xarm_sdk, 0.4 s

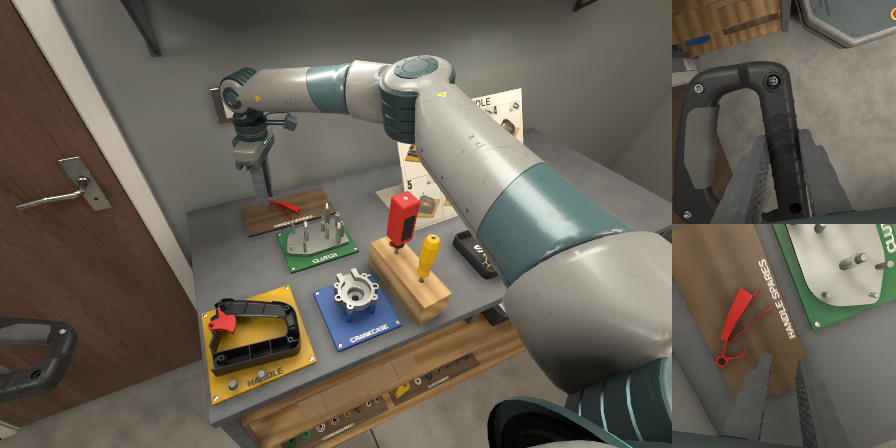R 755 -116 103, -2 0 -100, -85 53 1, 24. L 441 328 162, 0 0 -100, -99 15 0, 29. Base. Head -24 44. Camera 131 -31 596, 65 -29 -70, -41 -91 0
right.set_servo_cartesian([755.2, -116.4, 103.2, 179.4, -0.6, -121.8])
right.set_gripper_position(162)
left.set_servo_cartesian([441.2, 327.5, 162.1, -179.9, -0.1, -98.8])
left.set_gripper_position(194)
base.move(0.0, 0.0, 0.0)
head.move(-23.9, 44.0)

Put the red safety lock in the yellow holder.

right.set_servo_cartesian([777.3, -188.1, 54.3, 180.1, -0.5, -145.6])
left.set_servo_cartesian([441.2, 326.6, 162.8, -179.8, -0.1, -98.8])
left.set_gripper_position(0)
base.move(-0.1, 0.1, 0.0)
